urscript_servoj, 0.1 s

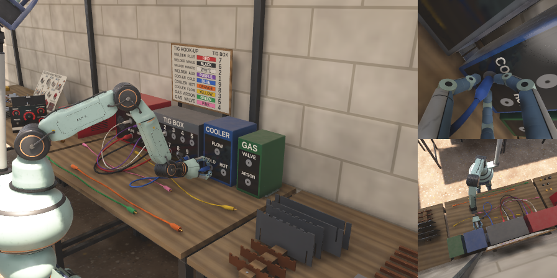R joints 27 54 101 -30 -59 72, 649 -230 59, 96 -1 -28, 13 -87 48, 28, tips 0 -22 147, 19 11 146, -19 11 147. Torso joints 276. Base. Camera -529 -1393 782, 68 66 -33, 70 -71 1
servoj([0.4643, 0.9491, 1.7566, -0.5246, -1.0330, 1.2632])
rq_move(205)
set_thumb([0.000, -0.022, 0.147])
set_index([0.019, 0.011, 0.146])
set_middle([-0.019, 0.011, 0.147])
set_torso([0.276])
set_base([0.000, 0.000, 0.0000])

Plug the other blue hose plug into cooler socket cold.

servoj([0.4603, 0.9463, 1.7658, -0.5136, -1.0367, 1.2566])
rq_move(197)
set_thumb([0.000, -0.024, 0.147])
set_index([0.021, 0.012, 0.146])
set_middle([-0.021, 0.012, 0.147])
